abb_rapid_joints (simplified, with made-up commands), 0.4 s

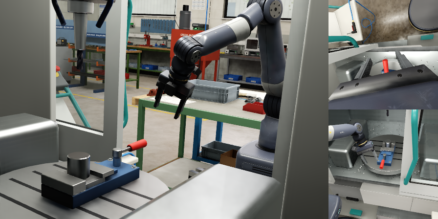R joints -66 29 81 -27 72 157, 332 379 195, 39 -18 -90, -91 -17 -36, 70. Torso joints 551. Camera -329 1412 448, 53 -82 -20, -83 -55 6
MoveAbsJ [-66.2,28.9,81.0,-26.9,72.1,157.0], v10, fine, tool0;
g_MoveTo 69.7;
Set_torso [551.4];

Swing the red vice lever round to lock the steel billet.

MoveAbsJ [-64.4,20.4,88.8,-27.1,70.5,151.1], v150, fine, tool0;
